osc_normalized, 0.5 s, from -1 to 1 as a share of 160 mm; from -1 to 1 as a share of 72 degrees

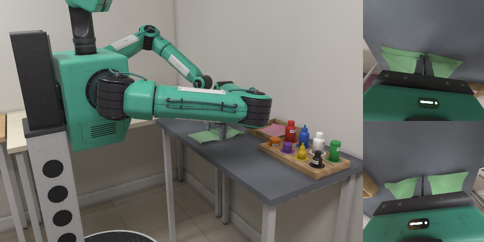R 569 -61 14, 1 8 -100, -100 2 -1, 3. L 569 50 16, -1 -25 -97, 100 -2 0, 4. Base. Camera -162 -1141 546, 42 85 -33, 89 -46 -5

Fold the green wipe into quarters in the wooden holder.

[0.004, -0.002, 0.095, 0.001, 0.001, 0.001, 1.00, -0.002, 0.003, 0.090, 0.000, 0.000, 0.000, 0.90, 0.000, 0.000, 0.000]
